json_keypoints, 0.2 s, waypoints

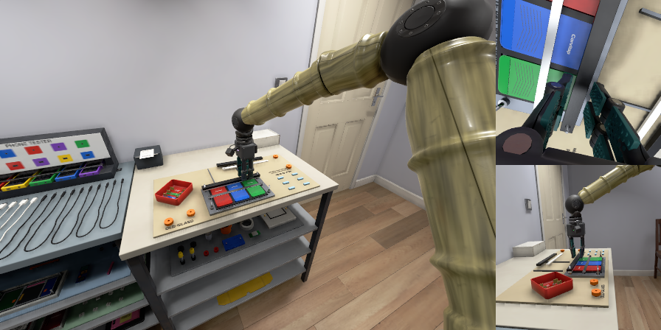R 795 -27 58, 1 -2 -100, 93 36 0, 28. Camera 141 -5 474, 87 -4 -50, -5 -100 0
{"arm": {"points": [794.6, -24.5, 177.5, 773.1, -35.5, 57.6, 817.7, -18.3, 57.5]}}

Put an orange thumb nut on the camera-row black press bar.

{"arm": {"points": [805.5, -45.4, 198.5, 785.4, -58.7, 78.6, 827.8, -36.5, 78.5]}}
